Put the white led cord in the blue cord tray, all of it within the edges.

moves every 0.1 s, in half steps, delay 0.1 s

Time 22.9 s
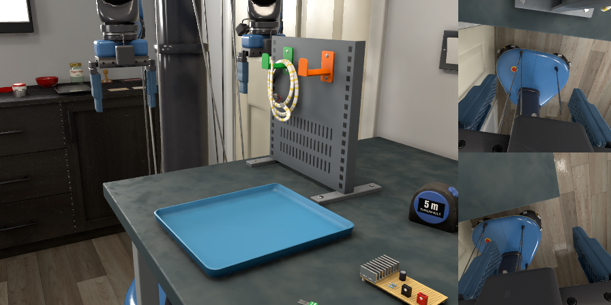C517 R449547468500600500408500461094e435511544 L522547517500600500408500460094e530512593

hold
R513496500498490493500
R531490495493476483500
R546484494487466475500
R557480493485458470500
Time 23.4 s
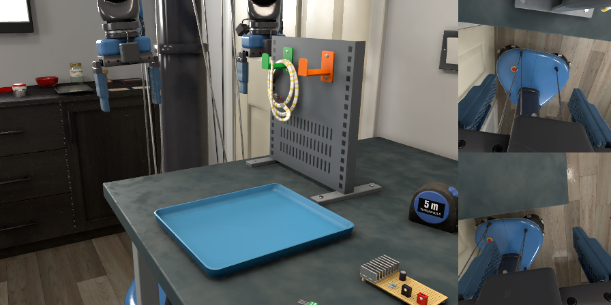C517 R455545467512599496416508446094e435511545 L522547517500600500408500460094e530512593

R561478495485454468500
R563476495483454467500
R563476495484454465500
R560478496484454465500
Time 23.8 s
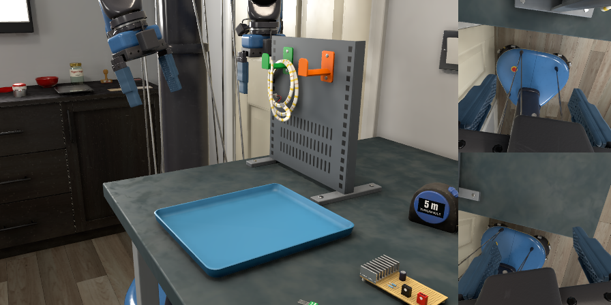C517 R469540466538592493443517420094e435511545 L522547517500600500408500460094e530512593

R560476496484454465500
R561476499485454468500
R559476498485454468500
R559474498484454465500
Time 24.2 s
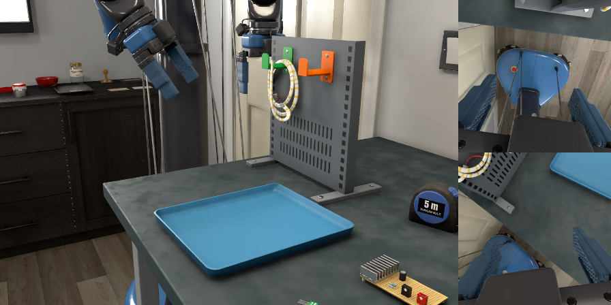C517 R482535466561579501480516403094e435510541 L521547517500600500408500460094e530512593

R559474500484454465500
R558474502483454467500
R550476502487458470500
R542480501489464475500
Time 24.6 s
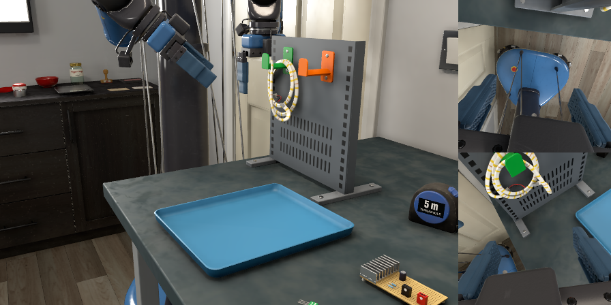C517 R495530466576563516517505402094e437508534 L522547517500600500408500460094e530512593

R527486500493476483500
hold
R501498503
hold
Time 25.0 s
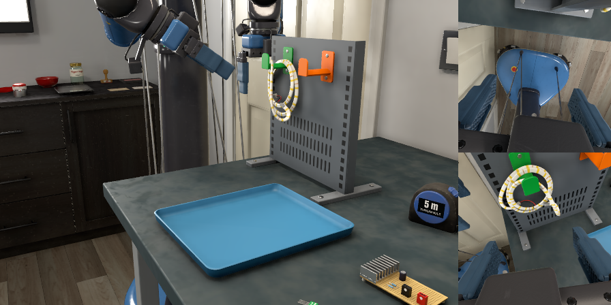C517 R498528466578558522527500404094e438507530 L522547517500600500408500460094e530512593

hold
hold
hold
L500504500
R500498500e501514498 L500514500e500514500
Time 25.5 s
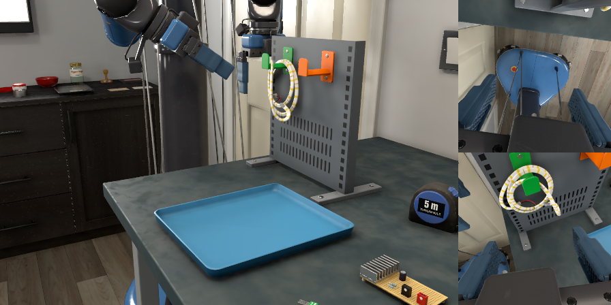C517 R498528466578558522527501404094e438507531 L522547517500600500408500460094e530512593

Re501524496 L499522502e500526500
Re502530494 L500528500e500532500
Re501532492 L500532500e500534500
Re501534492 L500534500e500536500
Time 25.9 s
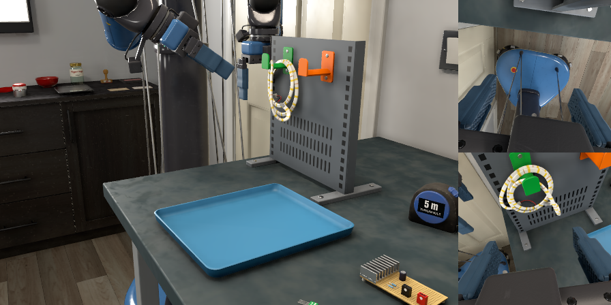C517 R498528466578558522527500404094e438513529 L521553517500600500408500460094e530519593

Re501532492 L500534500e500536500
Re501530492 L500530500e500532500
R499500502e500524494 L500526500e500528500
Re501518496 L500518500e500520500
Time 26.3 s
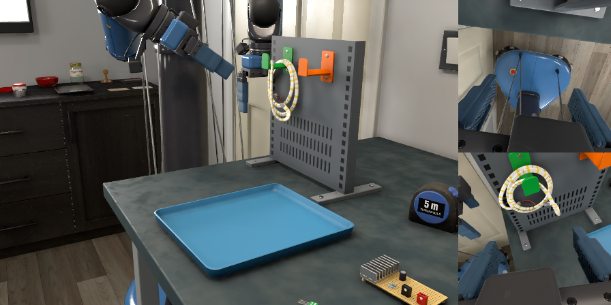C517 R498528466578558522527501404094e438519528 L522560517500600500408500460094e530526593

R500500500 L500510500e500510500
hold
hold
hold
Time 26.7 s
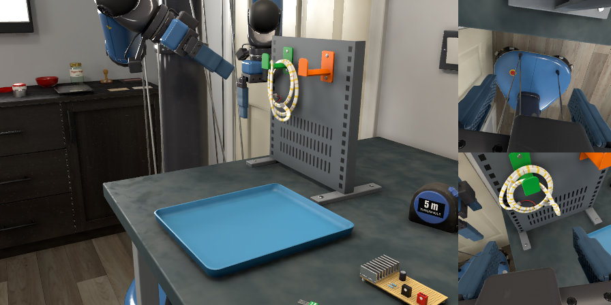C517 R498528466578558522527501404094e438520527 L522562517500600500408500460094e530527593

R515506513512498489460
R530512524526498479460
R540516532537496472460
R546518538542496468500
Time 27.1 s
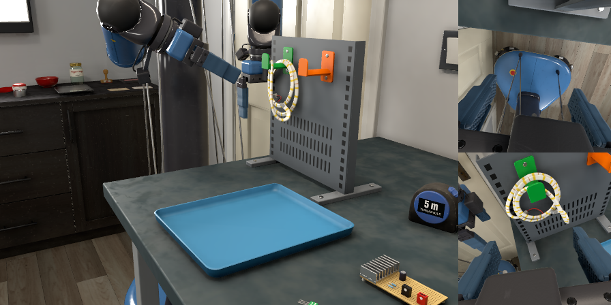C517 R504530471584542533530513405094e439521528 L522562517500600500408500460094e530527593

R548518541543496466500
R546516538543496466462
R546512534537498470500 L499500502
R546508532529498476500
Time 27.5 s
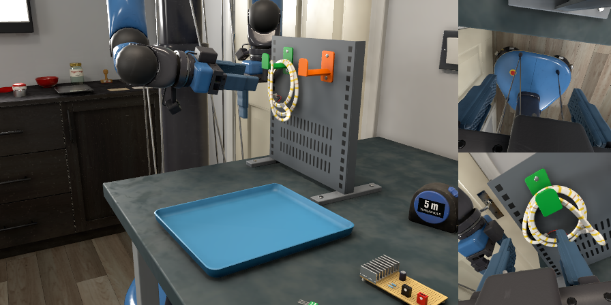C517 R514534479590508543538533414054e441522530 L521562517500600500408500460094e530527593

R545504529517498487500
R543502524
R537502521
R532500517498500499460
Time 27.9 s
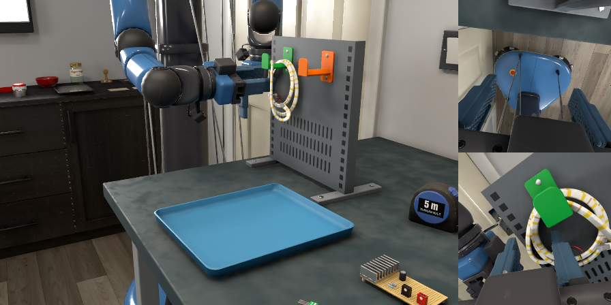C517 R524534484590500544541537417042e443522532 L521562517500600500408500460094e530527593

R518500508500500500460
R506500502500500500472
R506500502
hold
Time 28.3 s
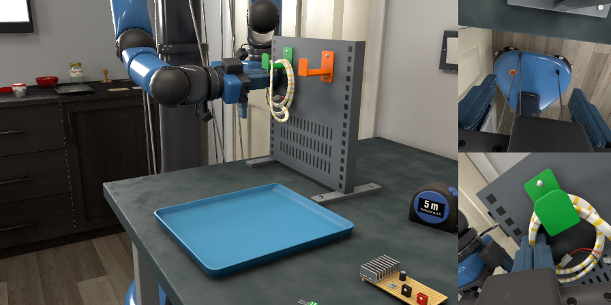C517 R525534485589499545542537417006e444522532 L521562517500600500408500460094e530527593

R506500502499502502500
hold
hold
hold
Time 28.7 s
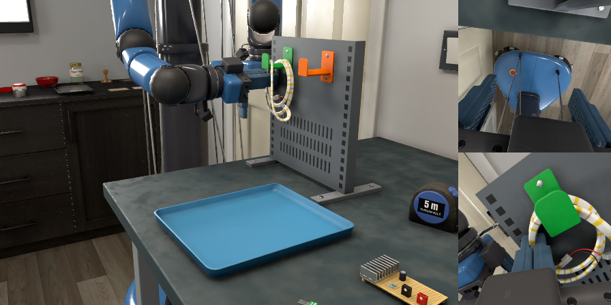C517 R525534485590500544541537417006e444522533 L521562517500600500408500460094e530527593

R504484499491500495500
R503466499484500491500
R497454497477500488500
R487452494475500487500
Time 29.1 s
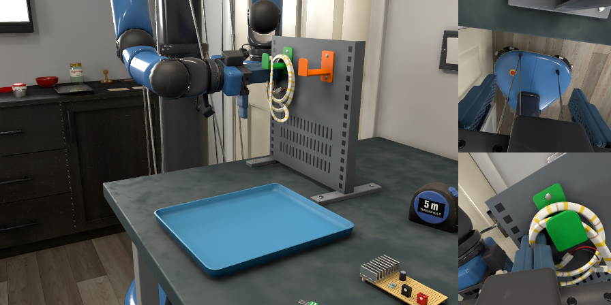C517 R525528485590500544543525413006e444522533 L522562517500600500408500460094e530527593

R467466485484500491500
R449482475
R439492467 L500500500
R439498467
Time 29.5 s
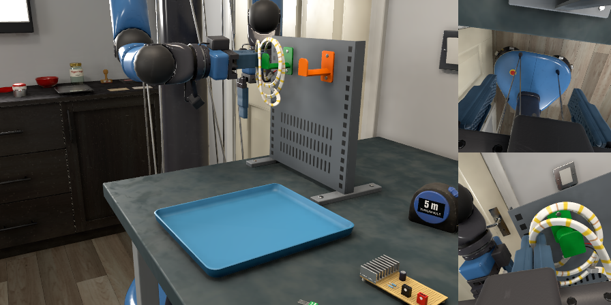C517 R516524480590499544544518412006e441522531 L521562517500600500408500460094e530527593

R451500476
R465500484 L500498500
R484500493
R496498499
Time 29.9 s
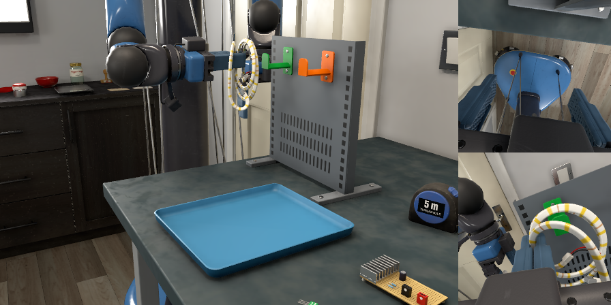C517 R507524476590499545544518412006e439521528 L521562517500600500408500460094e530527593

hold
hold
hold
hold
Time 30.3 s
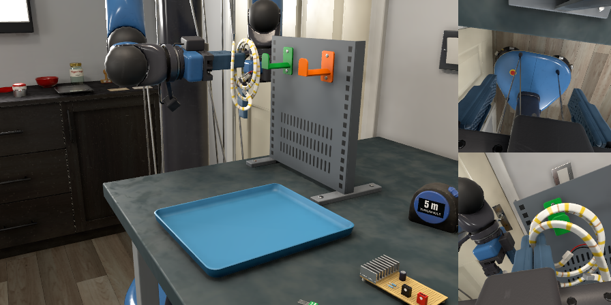C517 R508524476590499545544518412006e439521528 L522562517500600500408500460094e530527593

hold
hold
hold
hold
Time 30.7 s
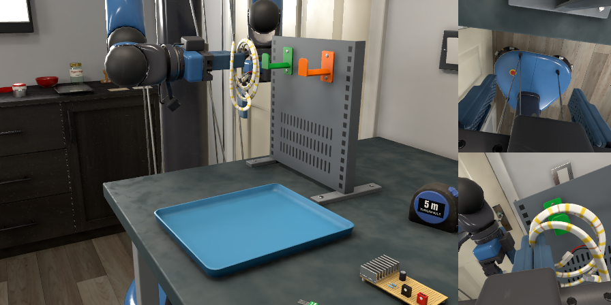C517 R508524476590499545544518412006e439521528 L522562517500600500408500460094e530527593

R499500496497502501500 L500500500
R502508480486504510500
R506516462475508519500
R508522444466512527500
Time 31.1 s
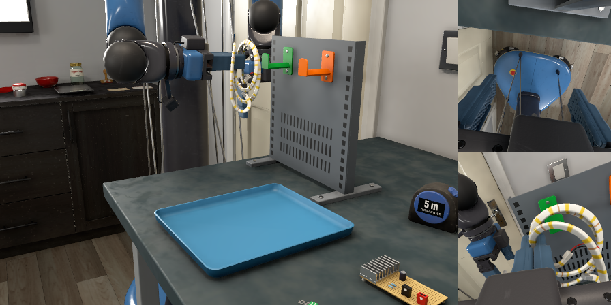C517 R508525471590510541540512409006e439520525 L521562517500600500408500460094e530527593

R509528434460514533500
R509528427457514536500
R509528427455514536500
R507528427455514536500
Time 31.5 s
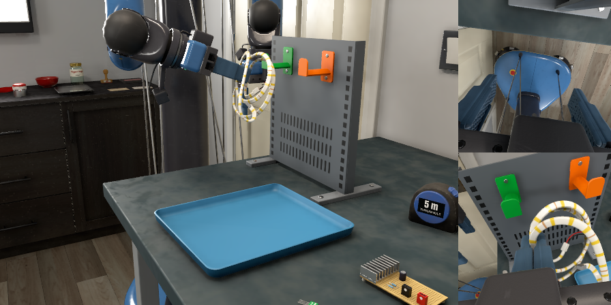C517 R510532456587544524531491405006e442516519 L522562517500600500408500460094e530527593

R507526427457514536500
R507528422457514534500
R506530416458514532500
R507532408457514534500
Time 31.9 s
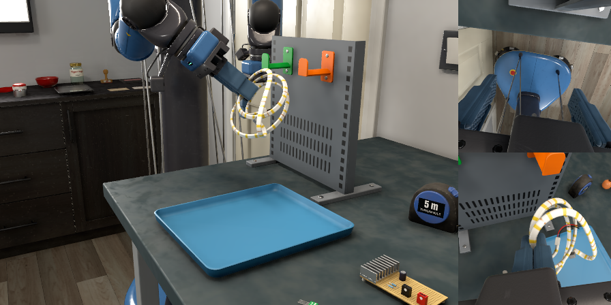C517 R511538438573568498527469409006e446513515 L522562517500600500408500460094e530527593

R507534401455514536500
R508534397455514536500
R508534399455516534500
R506534399455516534500
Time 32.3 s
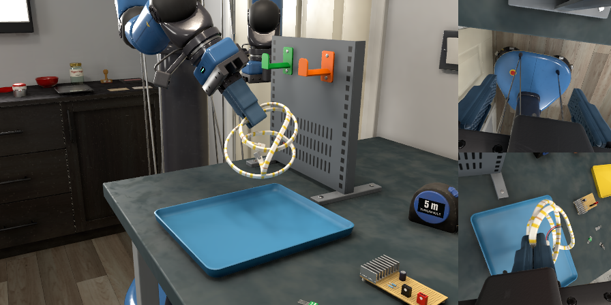C517 R513546416552579467529448420006e453508509 L521562517500600500408500460094e530527593

R507536401457514534500
R505536420463512530500
R503542444472508522500
R499550479487504513500
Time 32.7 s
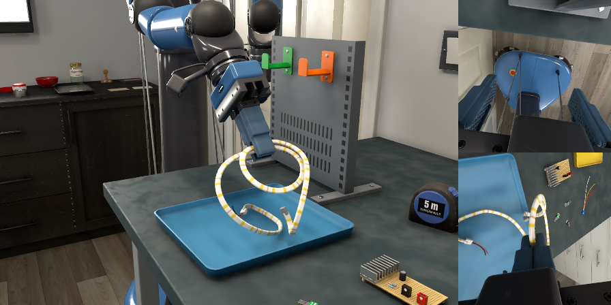C517 R514554398531576443537435433006e461500503 L522562517500600500408500460094e530527593

R490554511502502507500
R479552539515502507500
R470548560524500510500
R466544565529500514500
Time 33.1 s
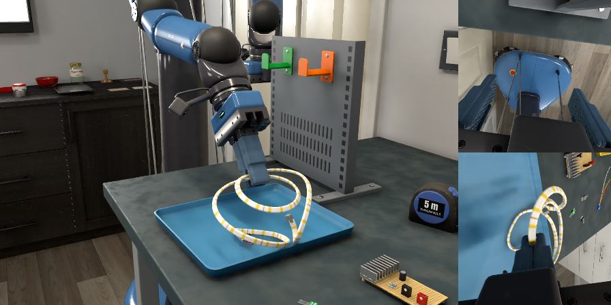C517 R510565405525583450540444428006e460502505 L522562517500600500408500460094e530527593

R467544563529500516500
R472544554527500513500
R477542543523500512500
R484536530518500508500
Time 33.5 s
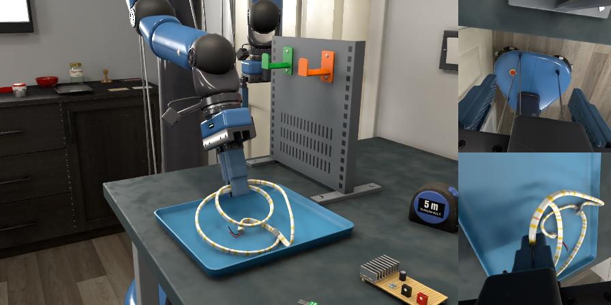C517 R503575416516593467545463419005e459503506 L522562517500600500408500460094e530527593

R489530522515500507500
R494516513
hold
hold
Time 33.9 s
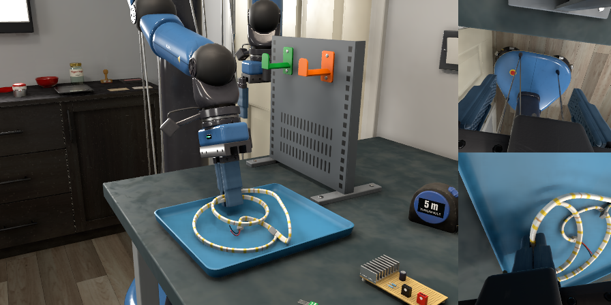C517 R502579419513595473546470416005e460502505 L522562517500600500408500460094e530527593

hold
R495500509
R490500518
R491500514
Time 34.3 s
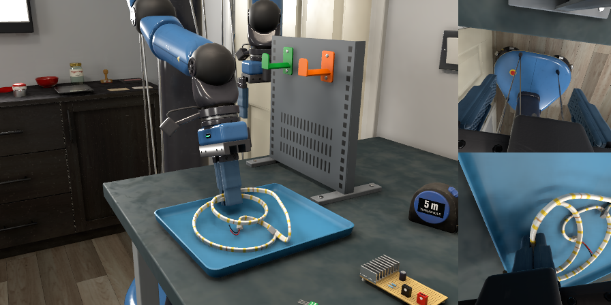C517 R501579421513595473546470416005e459504507 L522562517500600500408500460094e530527593

hold
R499500502502500501500
hold
hold
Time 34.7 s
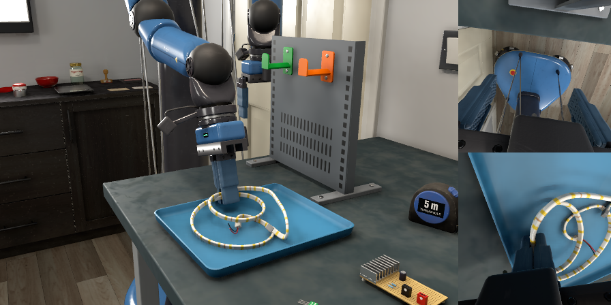C517 R501579422513595473546470416005e459505508 L522562517500600500408500460094e530527593

hold
R500498500500500500525
hold
hold
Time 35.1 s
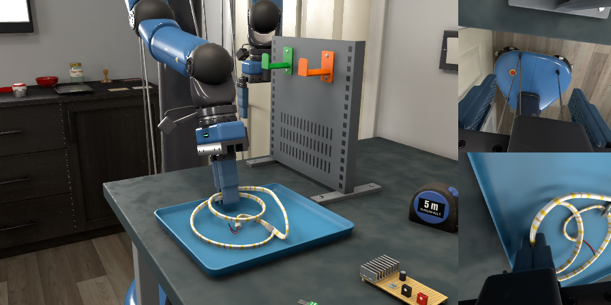C517 R501579422513595473546470416015e459505508 L522562517500600500408500460094e530527593

hold
hold
hold
R499492504
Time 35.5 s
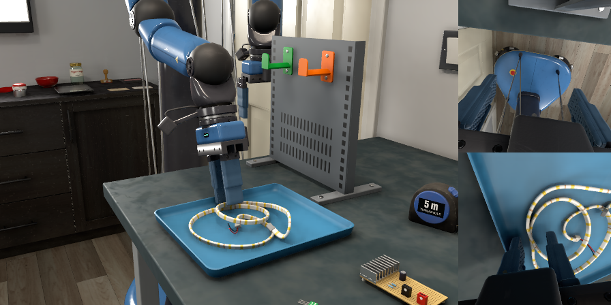C517 R501579422513595473546470416030e459505508 L522562517500600500408500460094e530527593

R496478507
R494458511
R489438515
R475432511
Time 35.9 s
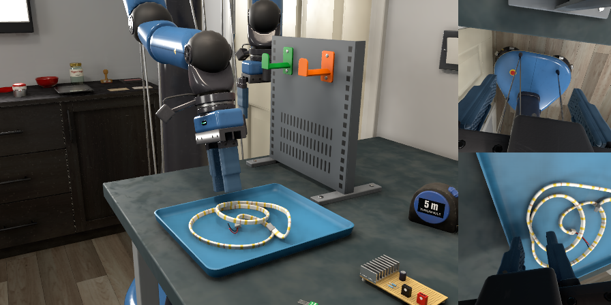C517 R499570424513595473546470416030e456509512 L522562517500600500408500460094e530527593

R456436498
R441448487
R437462479
R446474478
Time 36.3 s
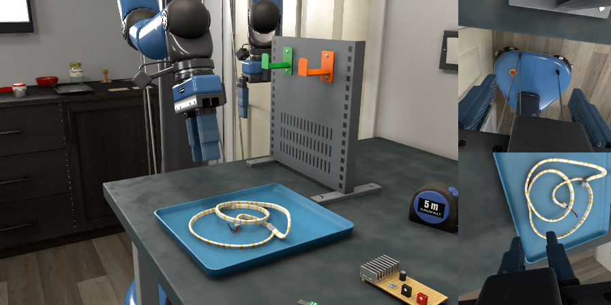C517 R488559422513595473546470416030e451510512 L522562517500600500408500460094e530527593

R461482483
R477488493
hold
R498498499
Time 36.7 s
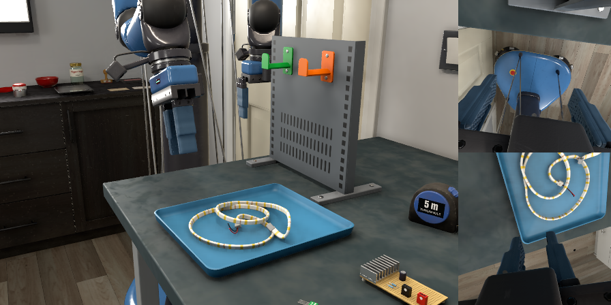C517 R482556420513595473546470416030e449510511 L521562517500600500408500460094e530527593

hold
hold
hold
hold
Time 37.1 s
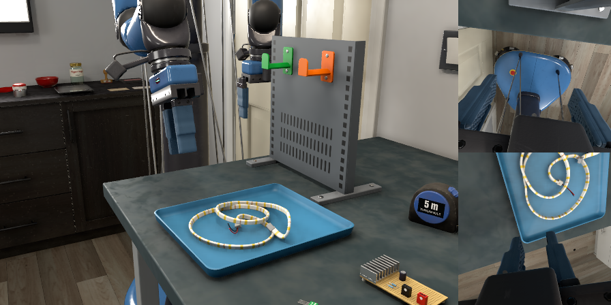C517 R482556420513595473546470416030e449510511 L522562517500600500408500460094e530527593

hold
hold
hold
hold
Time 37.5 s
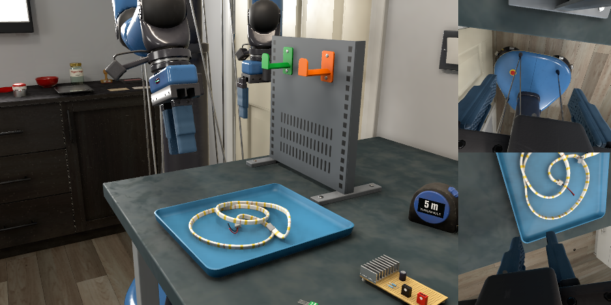C517 R482556420513595473546470416030e449510511 L522562517500600500408500460094e530527593

done
